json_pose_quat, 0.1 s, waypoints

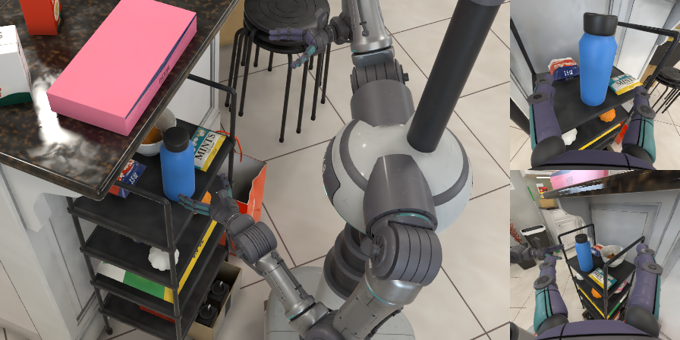R 187 -326 930, 90 44 -7, 44 -90 0, 83, tips 0 -50 96, 8 49 97, -8 49 97. L 341 -68 786, 60 -79 -14, -80 -60 0, 83, tips 0 50 96, 8 -49 97, -8 -50 97. Camera 297 669 1812, -4 -61 -79, -100 0 6
{"right": {"position": [0.187, -0.326, 0.930], "rotation": [0.152, -0.712, -0.167, -0.665], "gripper": 0.083, "thumb": [0.000, -0.050, 0.096], "index": [0.008, 0.049, 0.097], "middle": [-0.008, 0.049, 0.097]}, "left": {"position": [0.341, -0.068, 0.786], "rotation": [0.292, 0.676, -0.338, 0.587], "gripper": 0.083, "thumb": [0.000, 0.050, 0.096], "index": [0.008, -0.049, 0.097], "middle": [-0.008, -0.050, 0.097]}}

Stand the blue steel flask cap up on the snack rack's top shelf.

{"done": true}
